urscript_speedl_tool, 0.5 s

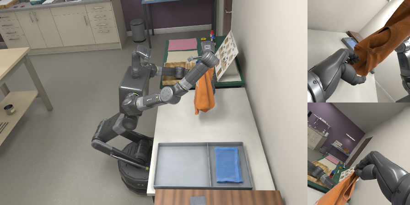R 208 764 1430, 6 71 71, 6 -71 70, 0, tips 13 41 124, 21 50 125, 2 48 126, -13 47 122, -28 49 109. L 209 1148 1524, -82 9 -57, -57 0 82, 55, tips 15 -12 124, 21 -82 125, 4 -82 126, -13 -82 122, -28 -85 109. Base. Camera 1305, -8 61 79, 99 13 0

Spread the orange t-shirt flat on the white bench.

speedl(in_tool([0.001, -0.001, -0.001, 0.00, 0.00, 0.00]), a=5) # right
rq_move(255) # right
set_thumb([0.000, 0.000, 0.000]) # right
set_index([0.000, 0.000, 0.000]) # right
set_middle([0.000, 0.000, 0.000]) # right
set_ring([0.000, 0.000, 0.000]) # right
set_little([0.000, 0.000, 0.000]) # right
speedl(in_tool([0.002, -0.003, 0.002, -0.07, 0.01, 0.01]), a=5) # left
rq_move(108) # left
set_thumb([0.000, 0.000, 0.000]) # left
set_index([0.000, 0.000, 0.000]) # left
set_middle([0.000, 0.000, 0.000]) # left
set_ring([0.000, 0.000, 0.000]) # left
set_little([0.000, 0.000, 0.000]) # left
set_base([0.000, 0.000, 0.000])
